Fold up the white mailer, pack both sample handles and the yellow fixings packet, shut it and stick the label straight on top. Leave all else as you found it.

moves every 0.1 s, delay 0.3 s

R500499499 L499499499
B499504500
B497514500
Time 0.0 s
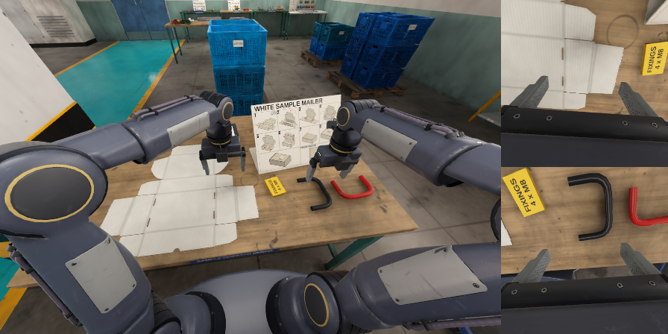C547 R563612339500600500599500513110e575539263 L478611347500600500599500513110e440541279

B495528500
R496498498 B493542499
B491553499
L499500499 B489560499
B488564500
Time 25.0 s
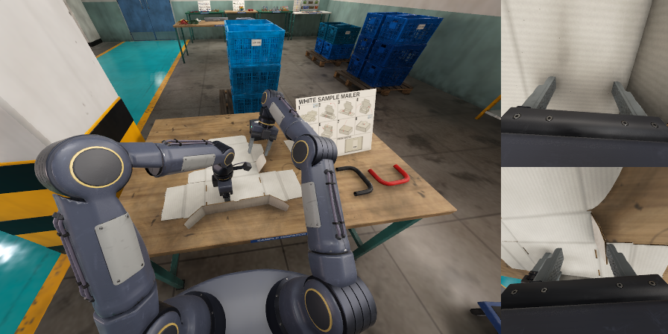C547 R507630390479593469597524509067e540578333 L476650348500600500517500401088e436550295

R503513496500496492460
R503500499501498496464
hold
hold
hold
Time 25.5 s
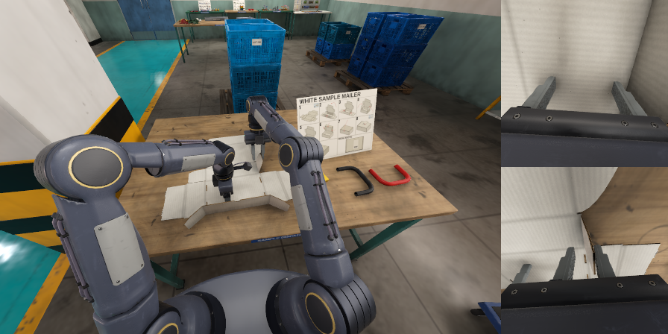C547 R509636388505595471598501518027e532578332 L477650347500600500517500401088e437550294

hold
hold
hold
hold
R504495492503500500505
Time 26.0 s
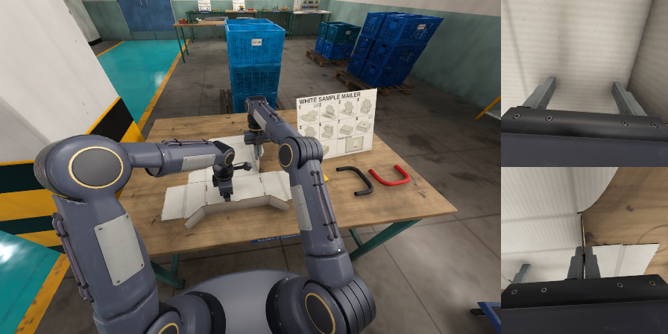C547 R508636388505596471598500519002e532577331 L477650347500600500517500401088e437550294

R505492485506500500500
R506490478507500500500
R505491475506500500500
R506495474506500500505
R505498474506499501500
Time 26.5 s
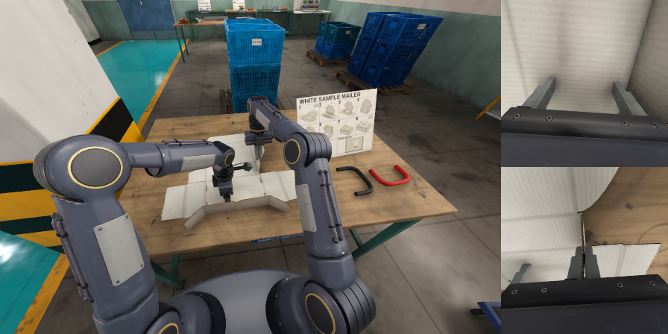C547 R509635386503597477598501518002e536570327 L477650347500600500516500401088e437550294

R505502474506499501500
R505505474506499500500
R505509474505499500500
R505512475504499500500
R505516476504499500500
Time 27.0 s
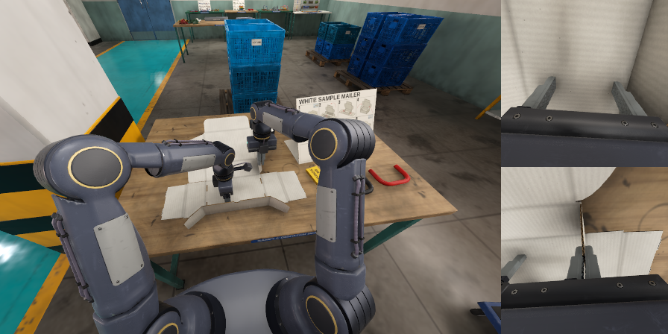C547 R511633376501600492598501518003e544553313 L477650347500600500515500401088e436550294

R504519478504500500500
R504522480502500500500
R504524483500500499500
R503528490496500499500
R502531495492500499500
